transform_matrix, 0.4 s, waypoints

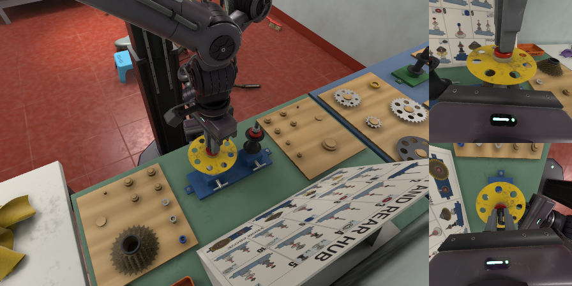R 426 -40 164, 0 0 -100, -99 -12 0, 14. L 423 -39 99, 94 -26 -21, -26 -96 0, 24. Base. Camera 746 -216 653, -53 30 -80, 49 87 0
right matrix: 0.116 -0.993 0.000 0.426 -0.993 -0.116 -0.001 -0.040 0.001 0.000 -1.000 0.164; gripper: 0.014
left matrix: 0.203 -0.262 0.943 0.423 -0.059 -0.965 -0.256 -0.039 0.977 -0.004 -0.211 0.099; gripper: 0.024
base: 0.000 0.000 0.000

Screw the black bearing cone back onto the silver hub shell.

right matrix: -0.664 -0.748 0.000 0.425 -0.748 0.664 0.001 -0.041 -0.001 0.001 -1.000 0.164; gripper: 0.000
left matrix: 0.203 -0.257 0.945 0.422 -0.052 -0.966 -0.252 -0.038 0.978 0.002 -0.210 0.099; gripper: 0.000
